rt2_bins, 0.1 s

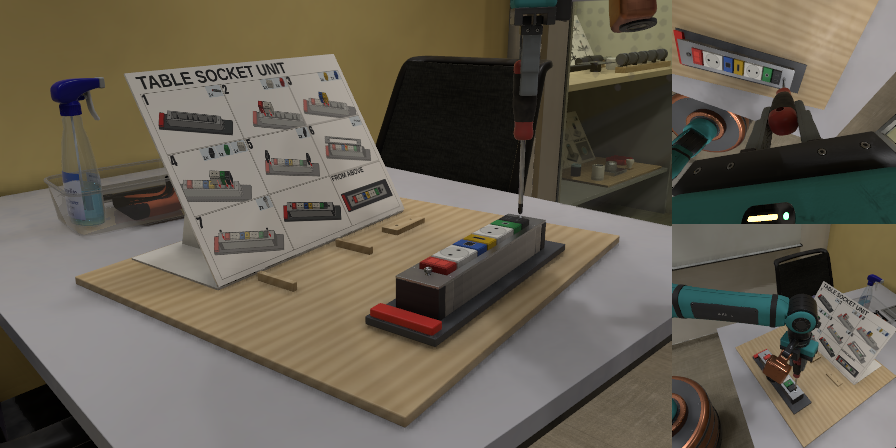R 762 -106 248, -1 0 -100, 84 -54 -1, 31. Camera 61 414 335, 90 -32 -30, -35 -94 -3

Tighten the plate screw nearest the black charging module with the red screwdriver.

0 127 128 128 128 128 169 254
